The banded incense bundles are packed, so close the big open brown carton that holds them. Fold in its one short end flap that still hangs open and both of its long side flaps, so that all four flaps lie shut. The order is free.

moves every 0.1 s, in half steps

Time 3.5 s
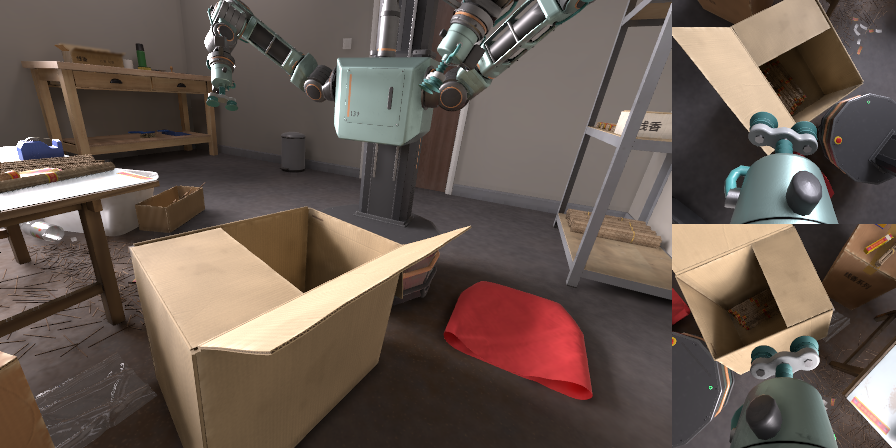C523 R426514471512585448415482451040e410445570 L541498406454589498504504600040e626439452

hold
R500506500 L500506500
R500520500e500518500 L500518500e500518500
R500536500e500536500 L500536500e500536500
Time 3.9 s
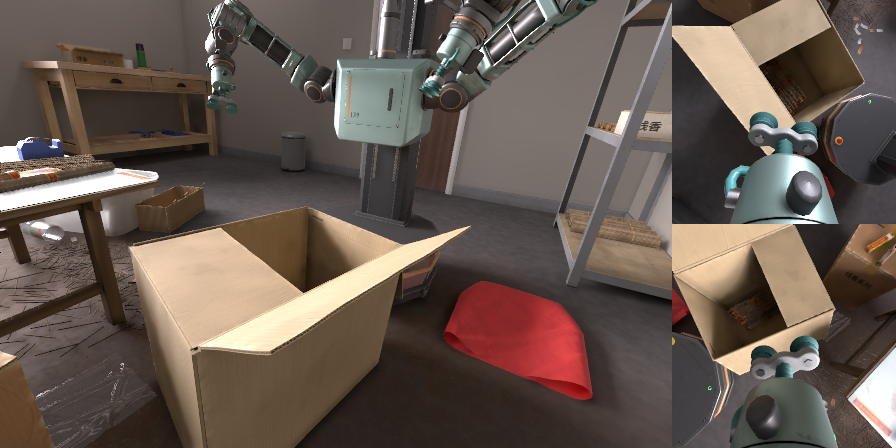C523 R426517471512585448415482451040e410446570 L541501406454589498504504600040e626440451

R500548500e500548500 L500548500e500548500
R500550500e500548500 L500550500e502548499
R500546500e500546500 L500546500e500546500
R500534500e502540503 L500534500e500540503
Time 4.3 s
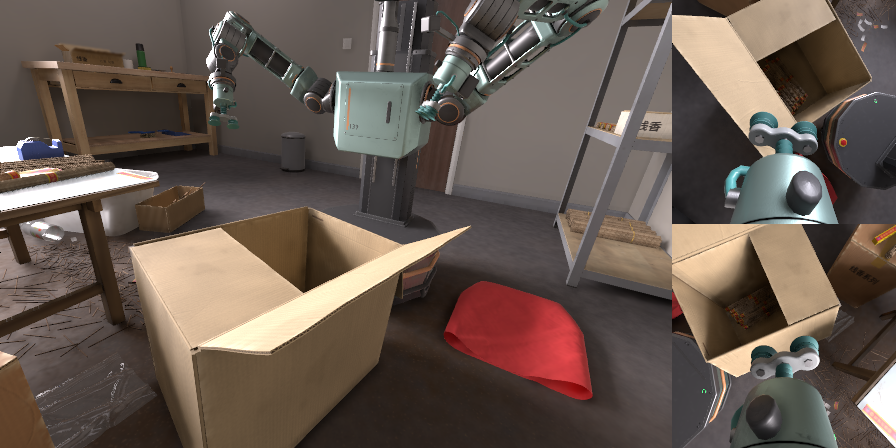C523 R426527471512585449415482451040e410456570 L541511405454589498504504600040e627450451

R500516500 L500516500
hold
hold
hold
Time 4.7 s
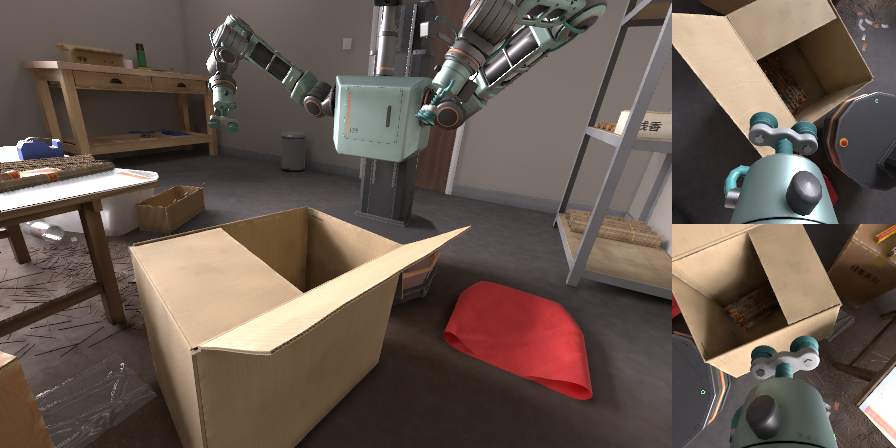C523 R426528471512585448415482451040e411458570 L541512405454589498504504600040e626452452

hold
L481520501500494500500
L462542503501488502500
L444564504501482502500
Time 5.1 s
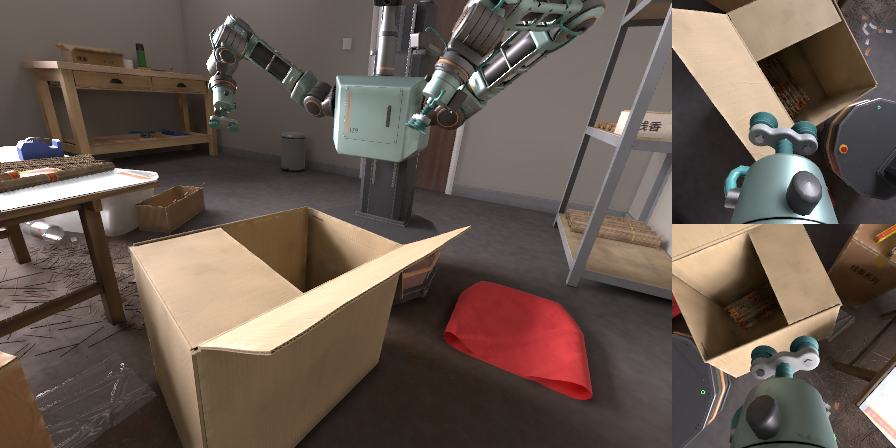C523 R426528471512585449415482451040e411458570 L536518406453588496498504600040e624454449

L432576505500478503500
L426582504500476503500
L424582503501476504500
L424582503499474506500
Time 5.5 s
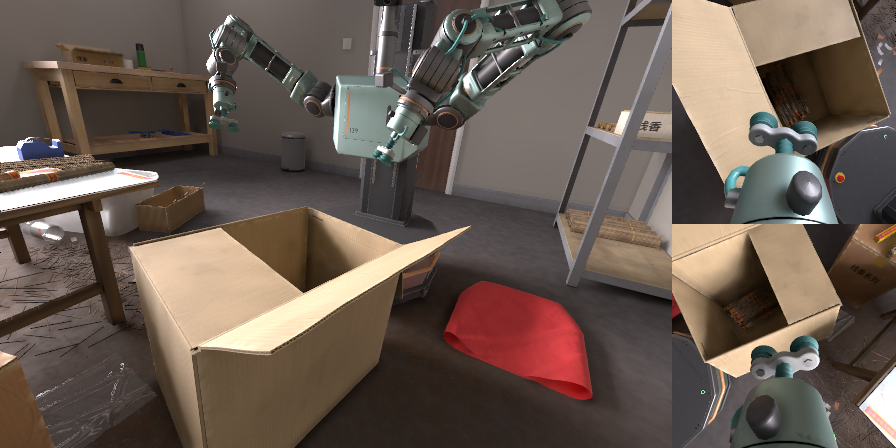C523 R426528471512585449415482451040e411458570 L521534406453588488481503598040e612458441

L425582505498474504500
L425582505500476503500
L425582505501476504500
L425582502501474504500
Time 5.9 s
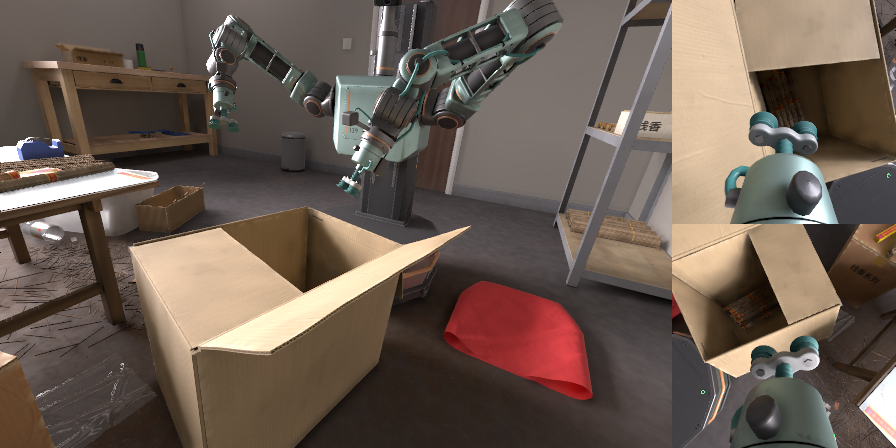C523 R426528471512585449415482451040e411458570 L505552408454587480464502593040e595465435

L425582502500474503500
L424582503500474503500
L425582505498476504500
L425582505498476504500
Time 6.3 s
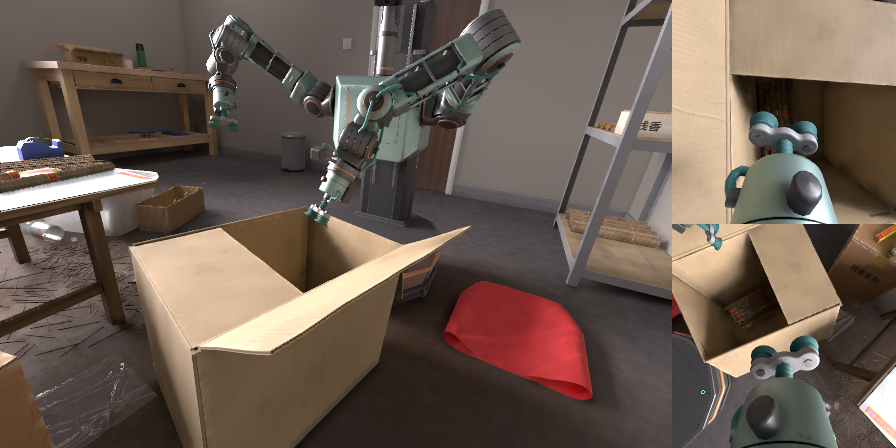C523 R426528471512585448415482451040e411458570 L490569408457586472448502586040e575475431

L425582502500476503500
L427584501500476503500
L432584502500478503500
L446586500500482503500
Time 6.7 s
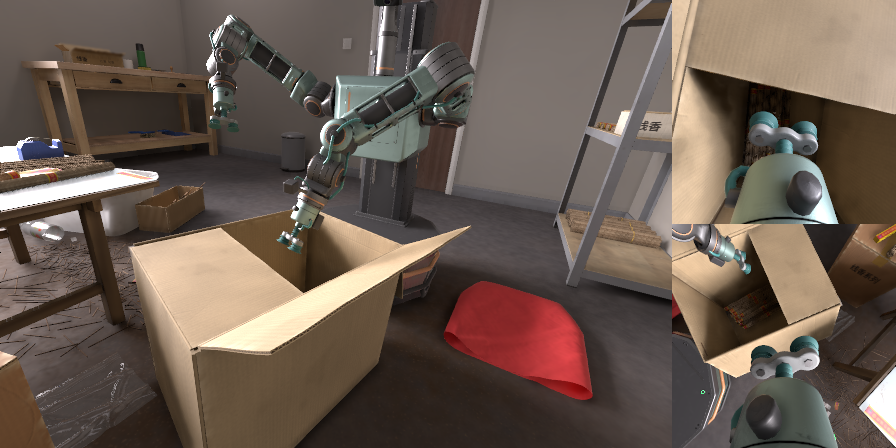C523 R426528471512585448415482451040e411458570 L475586409460585466435500576040e556490433

L459586495500488503500
L471582487
L472568478
L467540467
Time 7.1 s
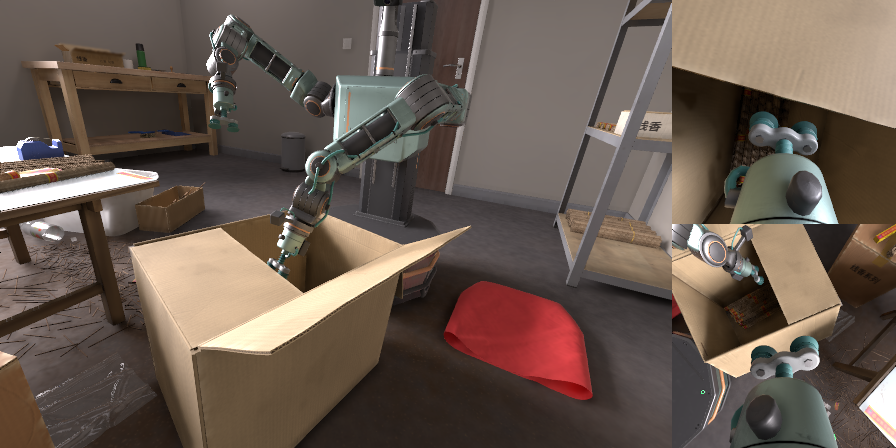C523 R426528471512585449415482451040e411458570 L468602406461585465432500574040e546505436

L460516462
L460502462
L462500461
L463500463
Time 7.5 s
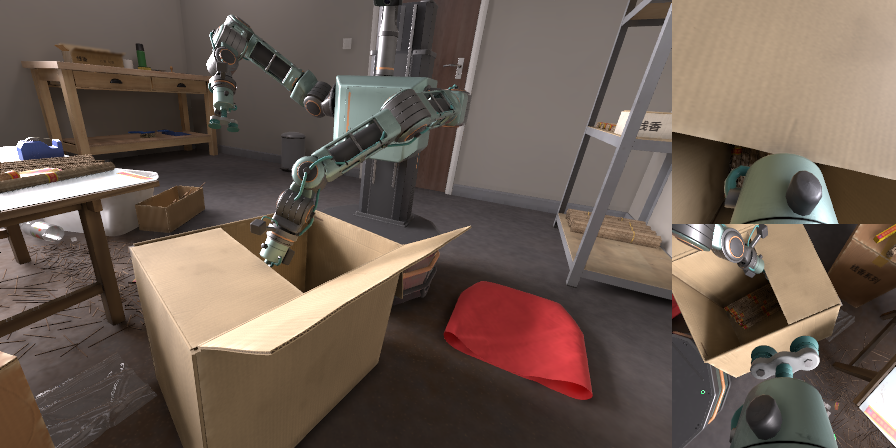C523 R426528471512585448415482451040e411458570 L460603398461585465433500574040e539513441

L463498465
L461498464
L464500464
L473502470
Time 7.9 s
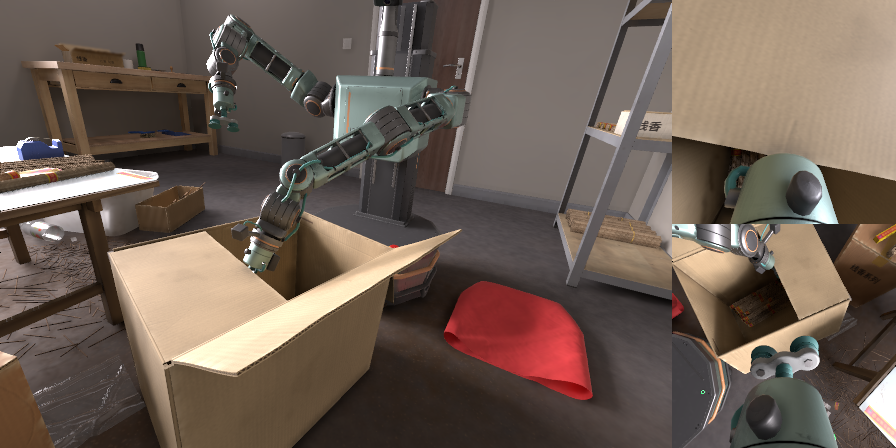C523 R426528471512585448415482451040e411458570 L453603391461585465433500574040e531522449

L481498477e462560557
L486498478498498501500e479552542
R500500500 L487496485e492546526
L490498497500500497500e501530512
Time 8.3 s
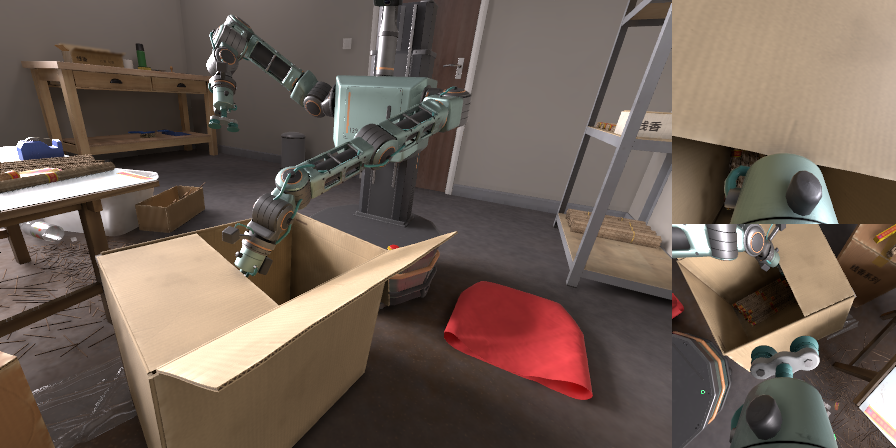C523 R426528471512585449415482451040e411458570 L450603388460584464432500573040e526533458

Le502514503
hold
hold
R500500500 L515502497500498500500e500462483
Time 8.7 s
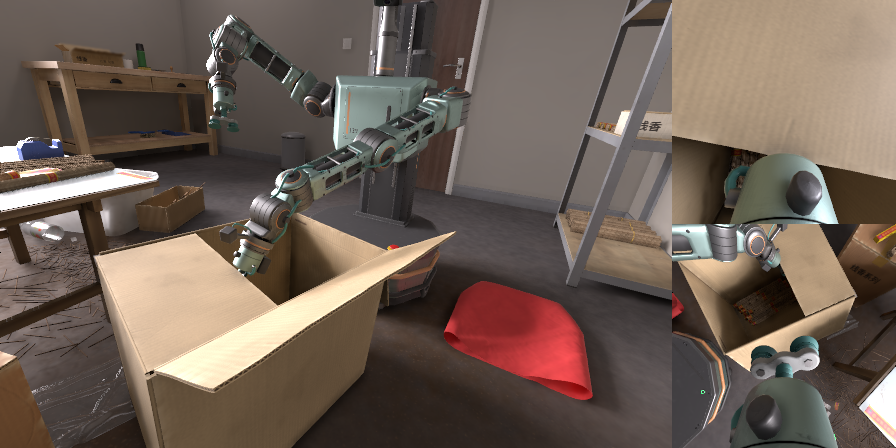C523 R426528471512585448415482451040e411458570 L449603388460584464432500574040e526535459

L519496509500500500500e509426461
L515488521e518420453
L513486525500502497500e521436460
L517490520e524452468
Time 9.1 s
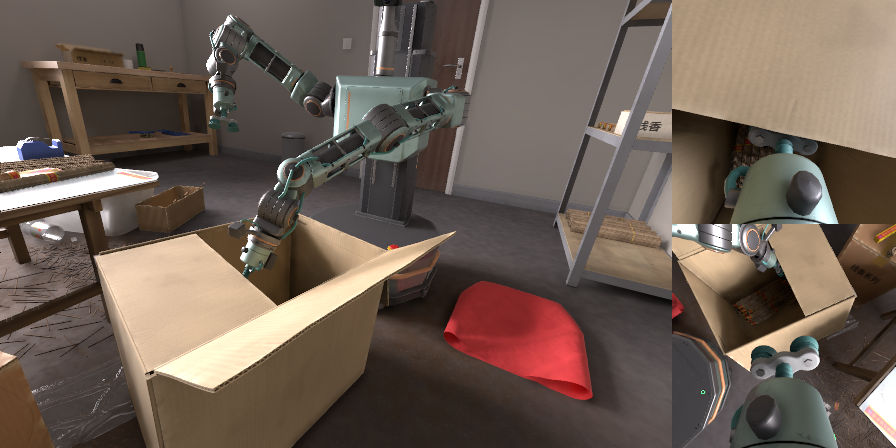C523 R426528471512585448415482451040e411458570 L453601391461585464433500574040e529521450

L524472522
L535438531
L548412539
L557410545503500500500
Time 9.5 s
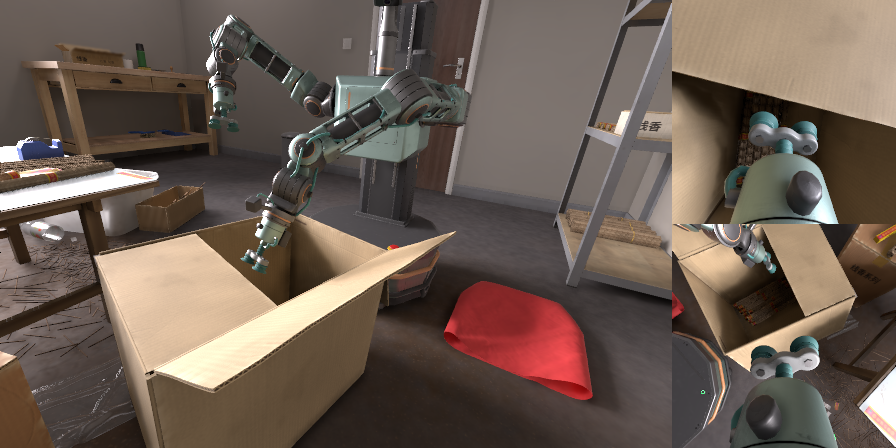C523 R426528471512585448415482451040e411458570 L461588398461584464433500574040e538503441

L571432547508500501500
L587458548512502503500
L600478549515502504500
L605488550516502505500
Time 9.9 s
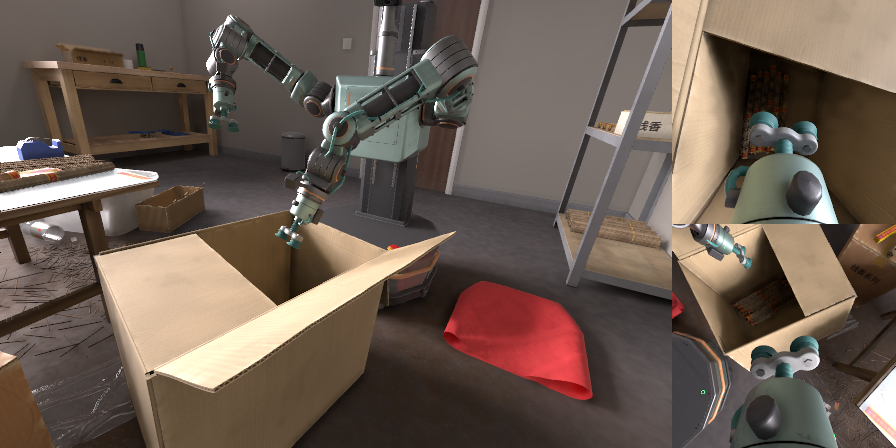C523 R426528471512585449415482451040e411458570 L479579408458586471434493574040e557487433

L605492550518502504500
L605492550518502504500
L607492549517500503500
L607494549517500503500
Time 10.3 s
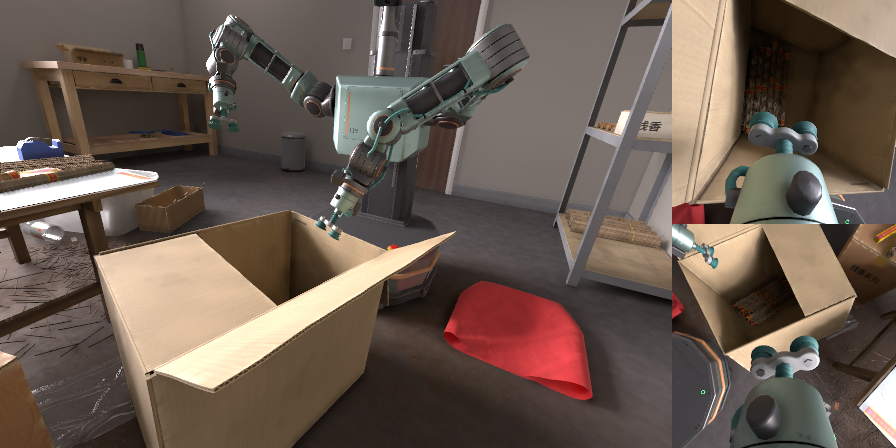C523 R426528471512585449415482451040e411458570 L500577419455587480435483574040e579481428

L605494550518502504500
L605494550518502504500
L605494550518502504500
L604492548516502505500
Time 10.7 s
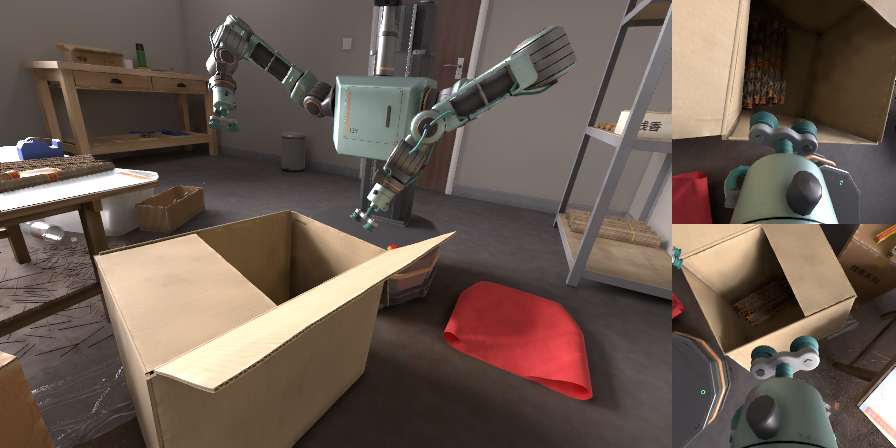C523 R426528471512585448415482451040e411458570 L522575429451587491437472572040e603480429

L606494547516502505500
L607496549517500503500
L606504547518500504500
L605518543521502505500
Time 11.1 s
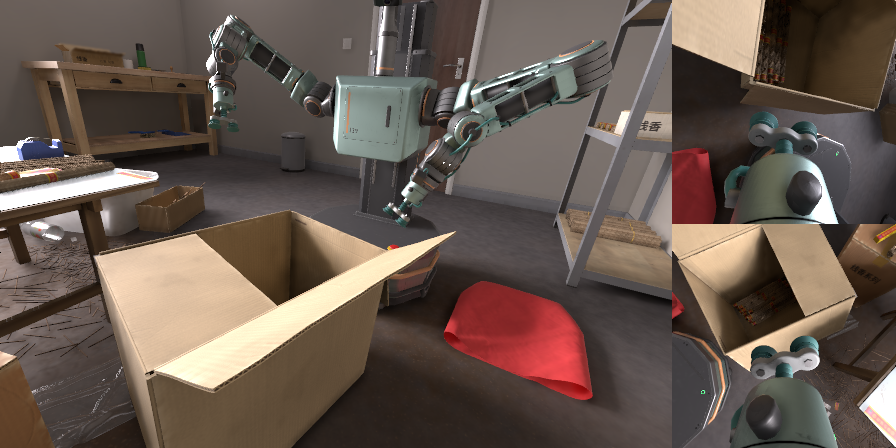C523 R426528471512585448415482451040e411458570 L543575438448585500439462569040e630484436

L597544528522502506500
L582570515522502506500
L562592500521502505500
L543604484518502504500
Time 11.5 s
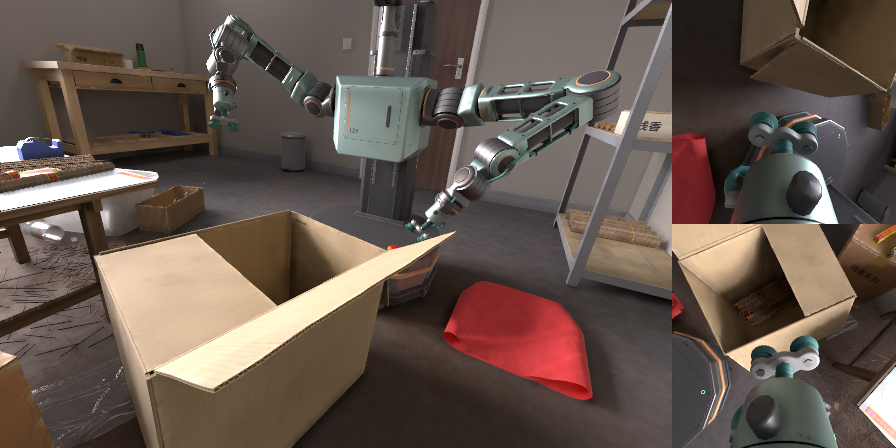C523 R426528471512585448415482451040e411458570 L558590440444582514442450564040e647496443

L528608474516502505500
L522608472516502505500
L519608472515502504500
L515610469514502505500
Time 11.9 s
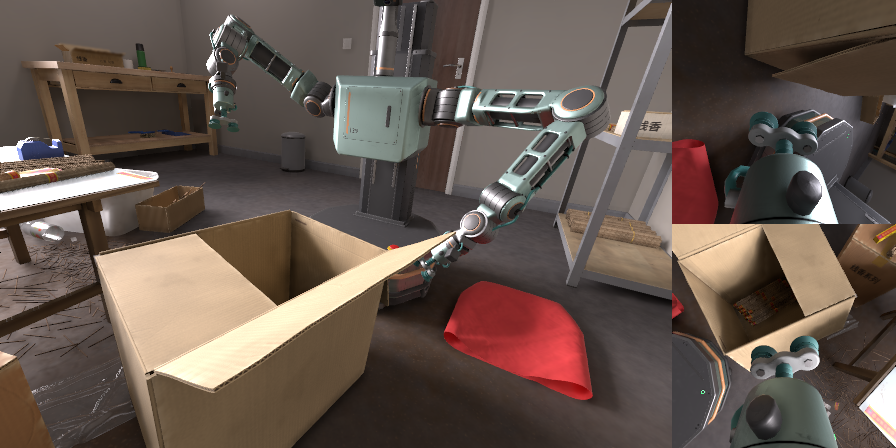C523 R426528471512585448415482451040e411458570 L563613435442578524445441559040e638506436

L503606463514500505500
L486600453514500505500
L464586447512500503500
L442568443511500505500
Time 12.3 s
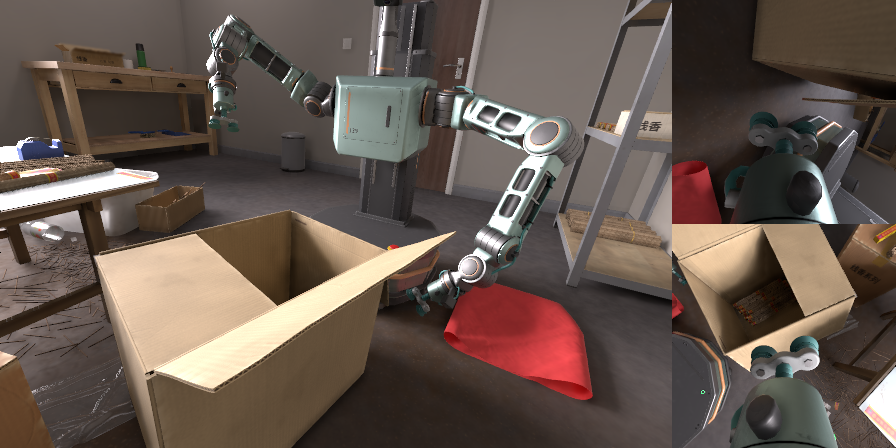C523 R426528471512585449415482451040e411458570 L559633425439573532448433553040e623522430

L437548447508500504500
L447530457504500502500
L464516471503500500500
hold
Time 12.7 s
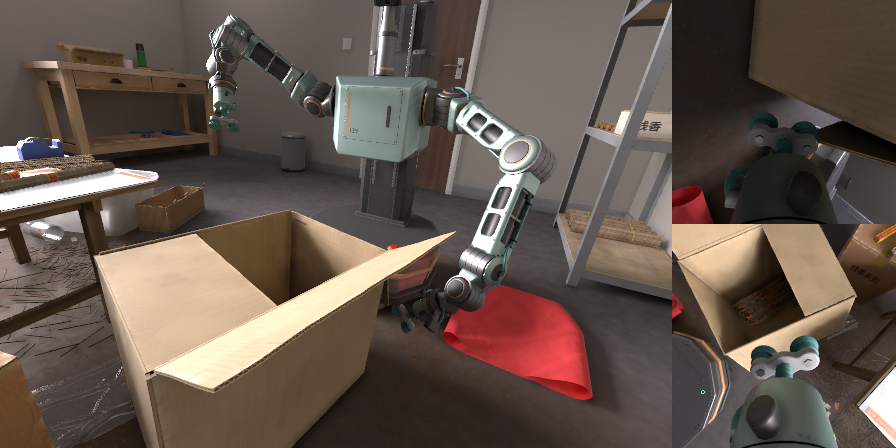C523 R426528471512585448415482451040e411458570 L549639417439570536449430550040e610533429

hold
hold
hold
L479502515
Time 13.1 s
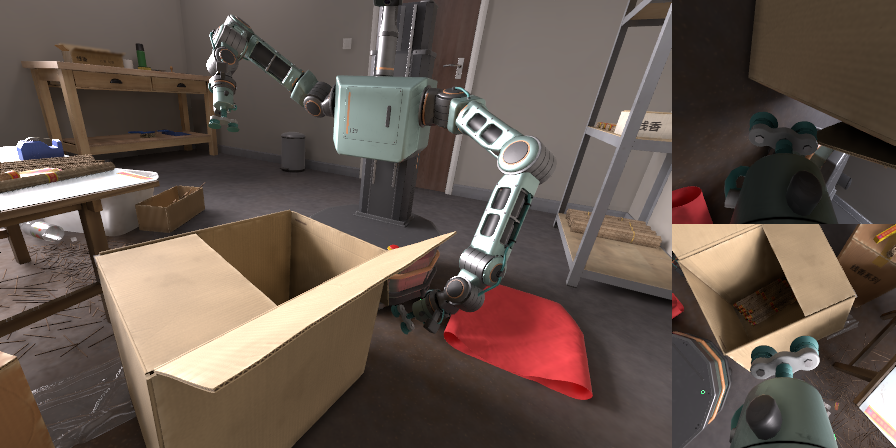C523 R426528471512585449415482451040e411458570 L549638417438571535449430550040e610533429

L459502532
L452502540
L457500536
L465500533
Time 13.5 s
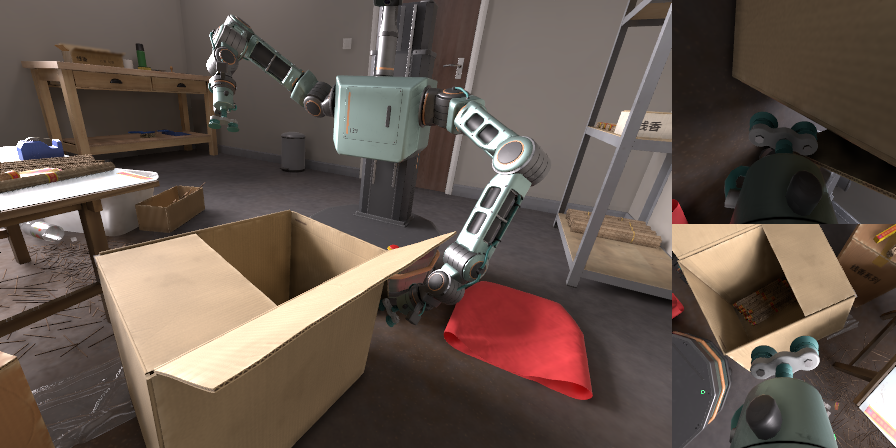C523 R426528471512585449415482451040e411458570 L539639425438570535449430550040e607533428

L475500530
L494496529
L512490533
L532478541
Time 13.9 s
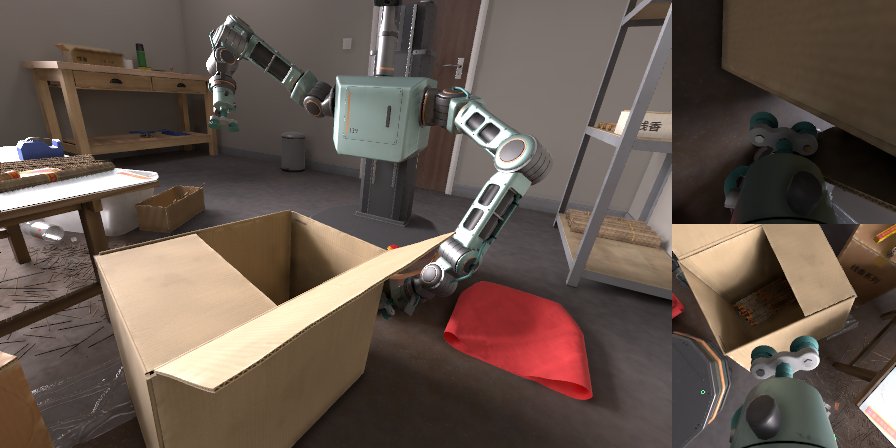C523 R426528471512585449415482451040e411458570 L539638432439571535449430550040e607532428

L542462548
L548438549
L548416549
L542400541
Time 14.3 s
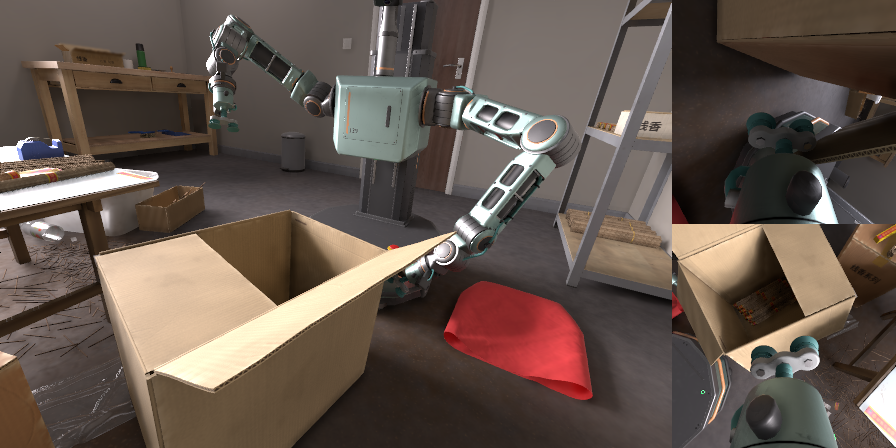C523 R426528471512585449415482451040e411458570 L549624442438571535449431550040e621521429

L536394536
L531392532
L529392531500500500500
L522390524500492500500
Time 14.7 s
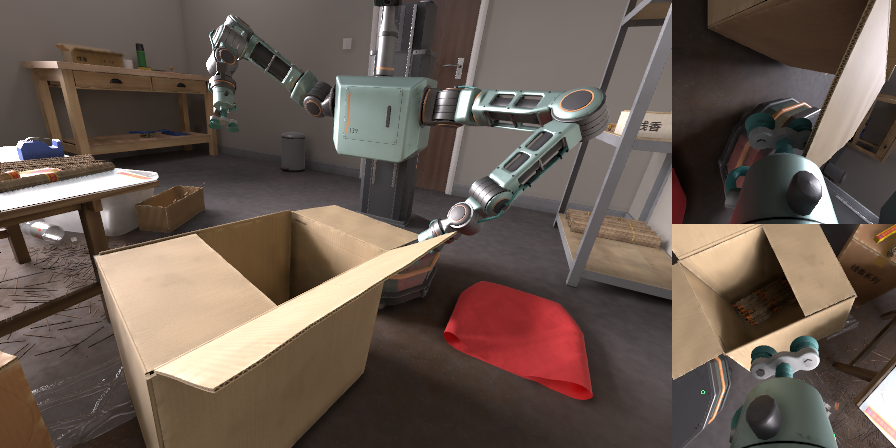C523 R426528471512585449415482451040e411458570 L556601448438571534448431550040e637506436

L512386513502486499500e589466564
L498386497502482499500
L484388482500480500500
L468394466501478502500
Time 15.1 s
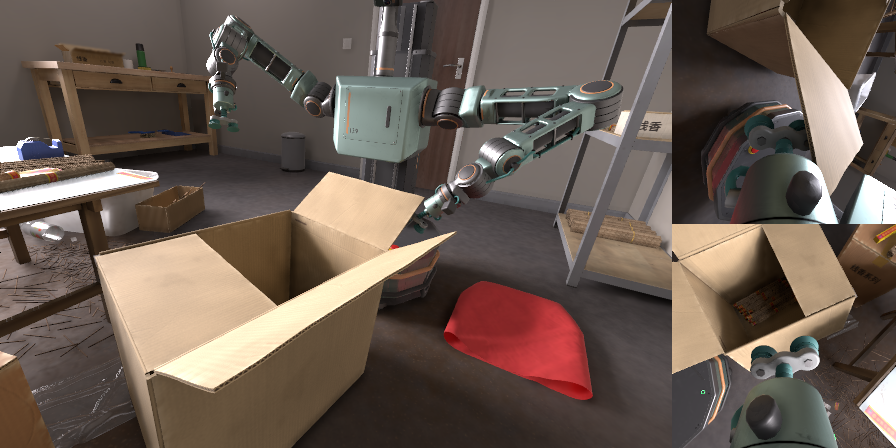C523 R426528471512585449415482451040e411459570 L554578447434571525442431543040e653501448

L457404457502478499500
L439418450500480500500
L425432448496482498500
L411450448490492493500
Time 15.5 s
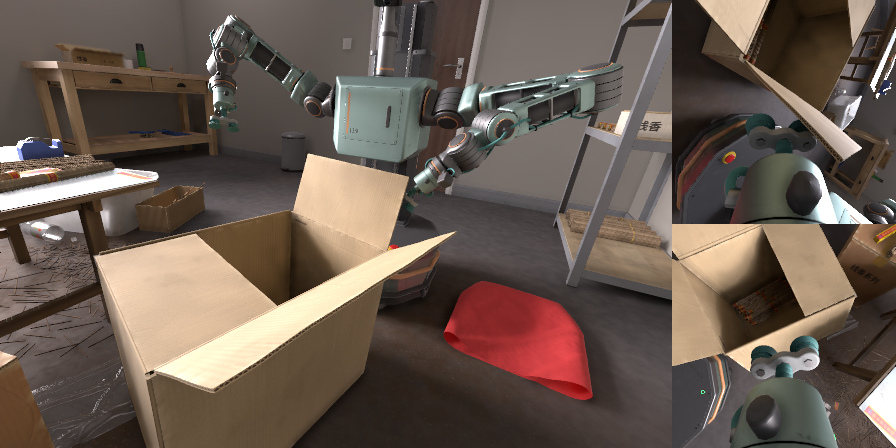C523 R426528471512585449415482451040e411459570 L541562437432572514435432535040e647492444

L402466453482502486500
L394486456477510482500
L392502457475512483500e354452452
L397520456475510483500
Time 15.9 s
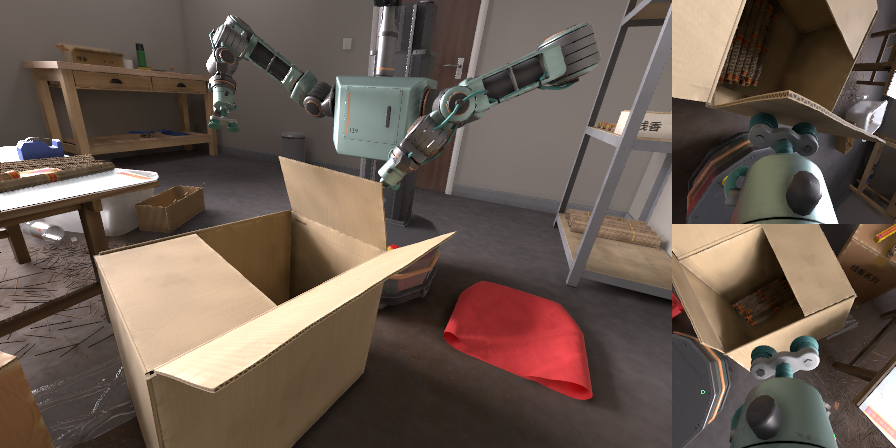C523 R426528471512585448415482451040e411458570 L519560428442581506431447549040e619478433

L403536454475510483500
L415554448473512483500
L429570446473512483500
L448584451474510482500
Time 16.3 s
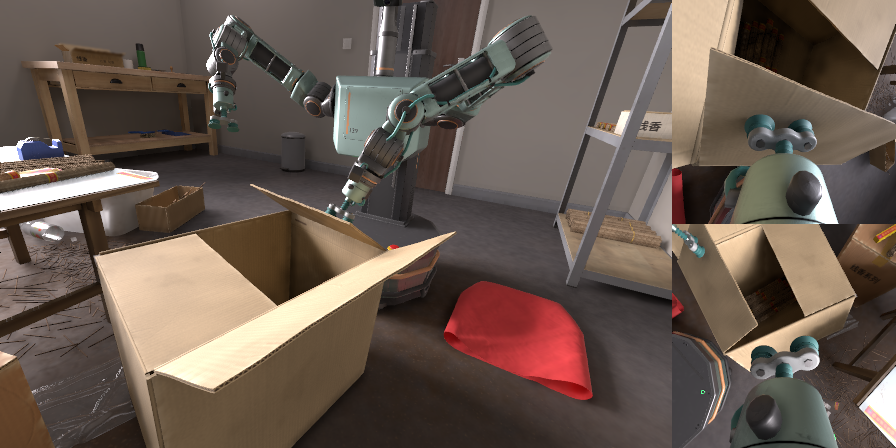C523 R426528471512585448415482451040e411458570 L502572417453588495430466563040e590477429

L463588460475510483500
L481578474482506488500
L493562487491502494500
L502544496
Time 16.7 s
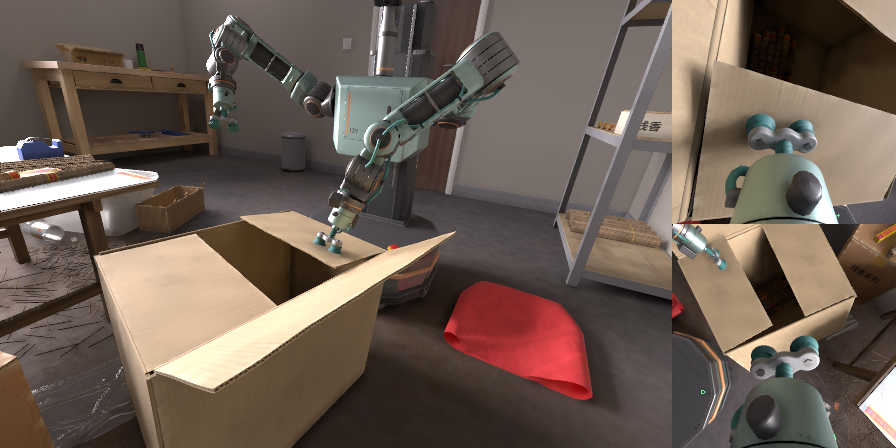C523 R426528471512585448415482451040e411458570 L498586413460591488430478569040e575485428

L503530500
L502522499
L500518500
L503512500
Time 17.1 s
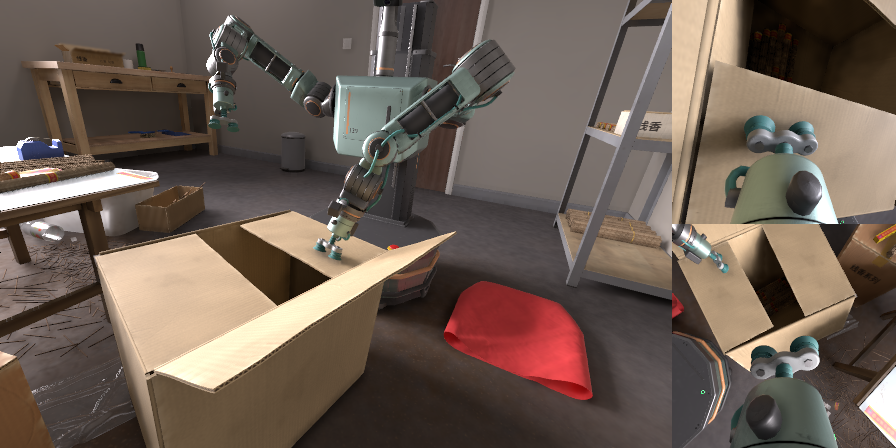C523 R426528471512585448415482451040e411458570 L497590413460591488431478569040e574489427

L503508500
hold
R500500500
L502500499500500500500
L493482493498502497500
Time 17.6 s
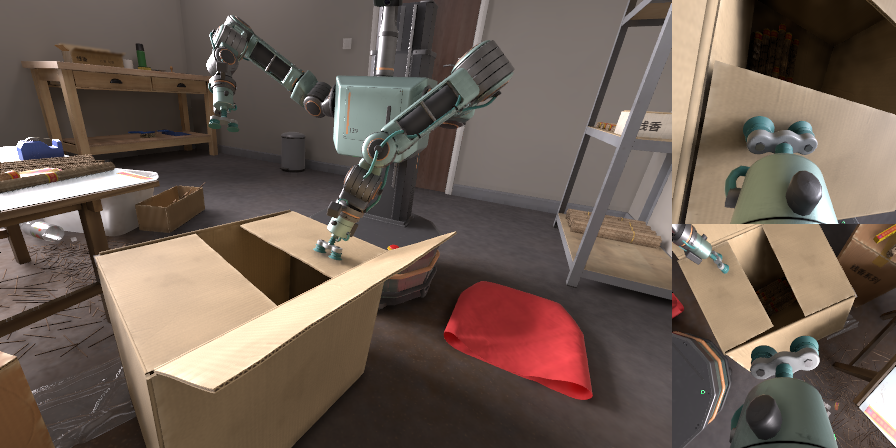C523 R426528471512585448415482451040e411459570 L497590413460591487431479569040e573489427

L475466486493502493500
L441468483487502489500
L412484484485502486500
L396502486484504485500
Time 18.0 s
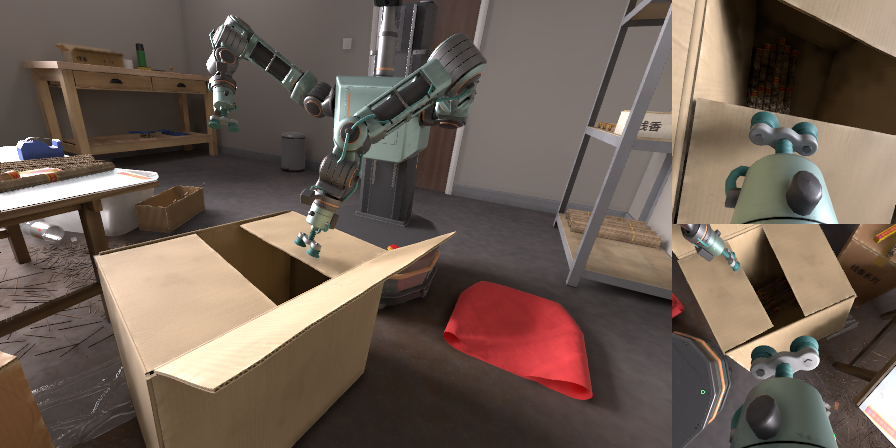C523 R426528471512585449415482451040e411459570 L484585409467592480431491571040e561486432

L400514488484502485500
L427538488489502491500
L459560490494500495500
L496550505
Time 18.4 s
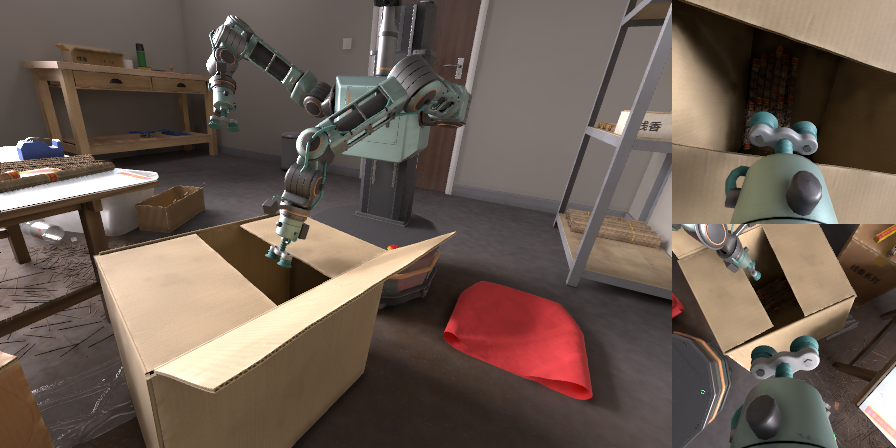C523 R426528471512585449415482451040e411459570 L470594408473593475431500572040e542496440

L523526525
L537506535
L537502535
L540504538
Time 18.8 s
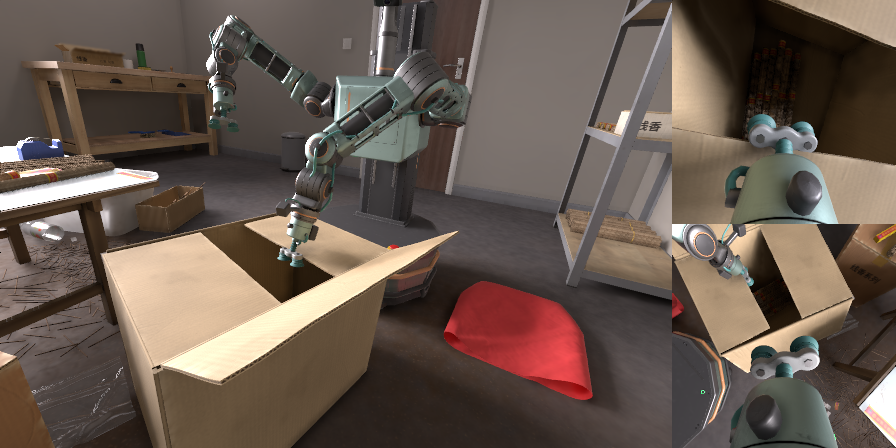C523 R426528471512585449415482451040e411459570 L477595414473593474431500572040e545494438

L539502536
L539502536
R501504502500502500500 L531500529
R497524510501508494500 L507492507
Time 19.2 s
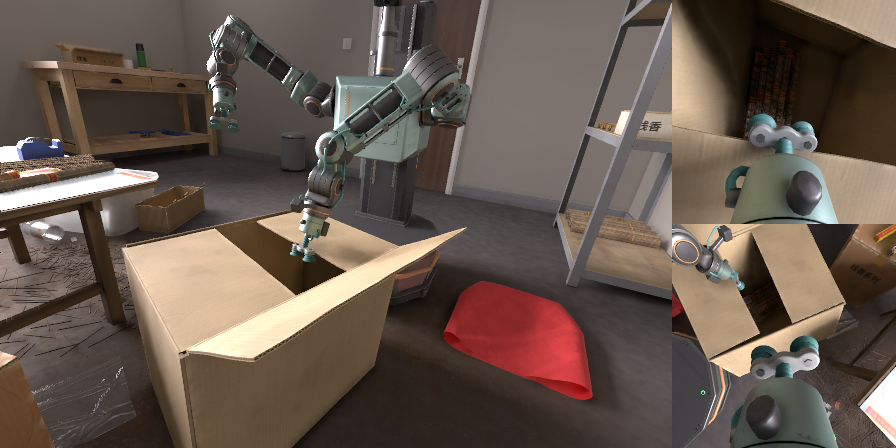C523 R426529471512585448414483452040e410459570 L483595420473593474431500572040e549491436

R491552519502516489500 L484478482
R483580527503524483500 L487444475500502500500
R482596533503528480500 L505414479500504500500
R483600537505530479500 L534410468498506501500e549430496
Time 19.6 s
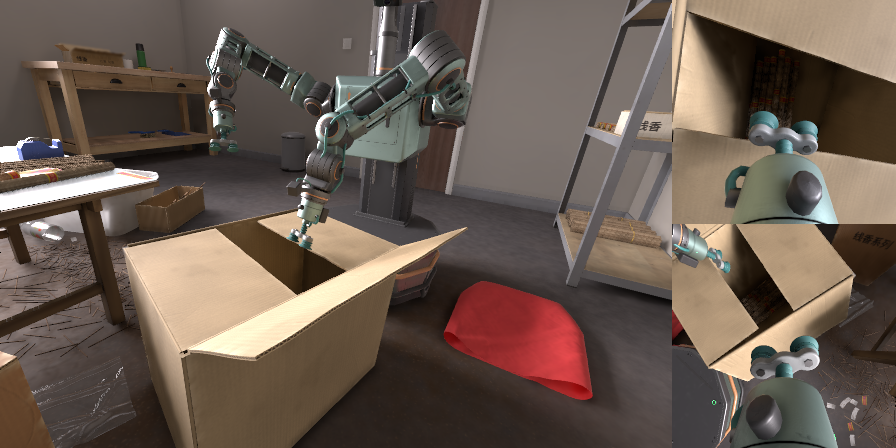C523 R423545477514584448406495467040e405467572 L482582415472593474432500574040e552484437

R483602537505532479500 L555428453498510501500e567440491
R481604536505532479500 L571444441498512501500
R483602535502532479500 L576452438498512501500
R481600536502532479500 L576452435498514501500
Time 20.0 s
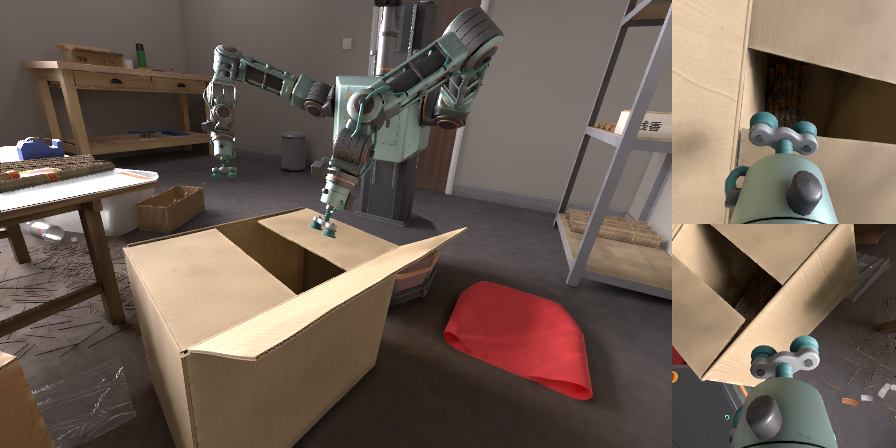C523 R419567484515583447401511490040e400480576 L497571403469592475439501579040e567474434

R483600537504532478500 L576454435497514500500
R483602537505532479500 L576454435497514500500
R483602535505532479500 L575454436498512501500
R482604533505532479500 L576458435498512501500
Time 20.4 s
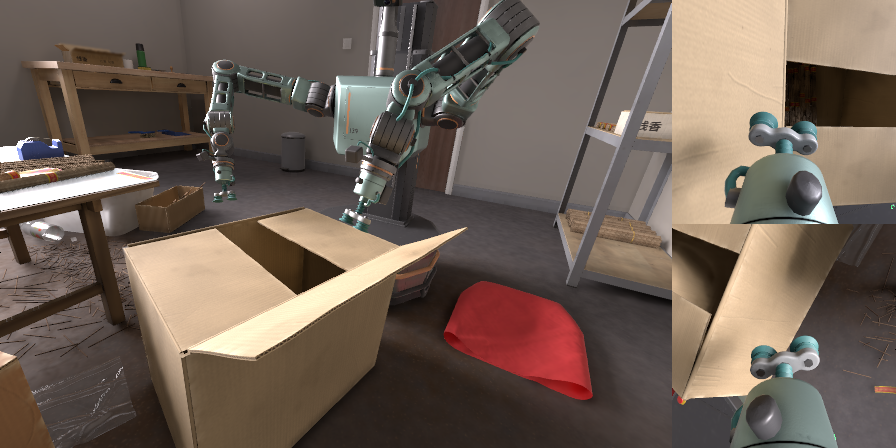C523 R416588491515583446404526513040e397493578 L513561390467591477446502584040e583469433

R485606531502532479500 L578462431497512500500
R490608524502532479500 L578468431497514500500
R493610517503530480500 L579474428498514501500
R497610510503528480500 L579480425498512501500
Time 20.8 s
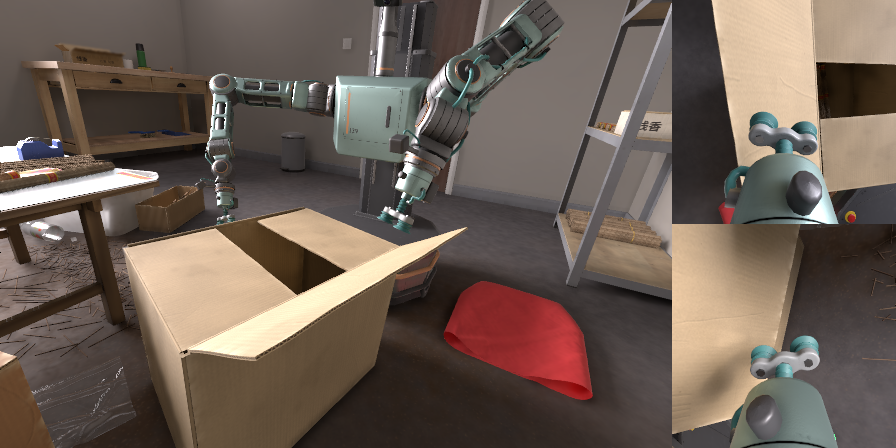C523 R414611496516582445415539534040e396505574 L529555375464591479455503589040e595468433

R501612504502528482500 L579484425498512501500
R503610498503528483500 L578490427497512500500
R505604494503526483500 L576494425497510500500
R505582494502522486500 L570498432497508500500
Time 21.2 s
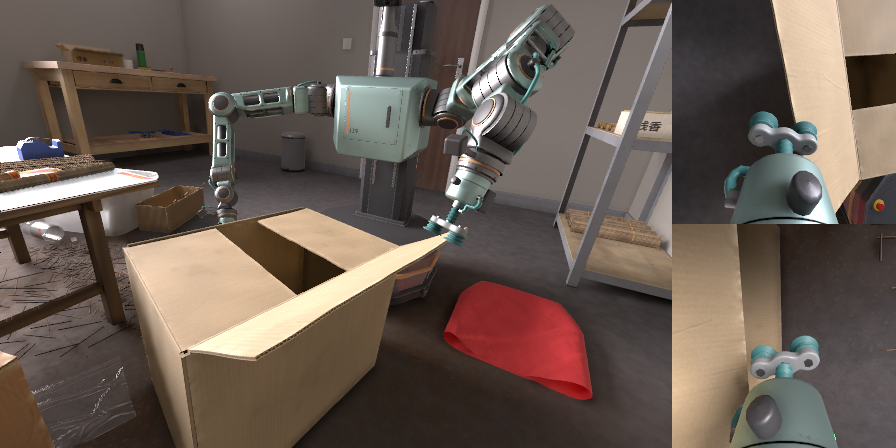C523 R414633495516581444429549550040e397521564 L545553359462591481462504592040e601471432

R505558496501516492500 L556498445498508501500
R502530496 L534498468
R500510497499502498500 L512500489
hold
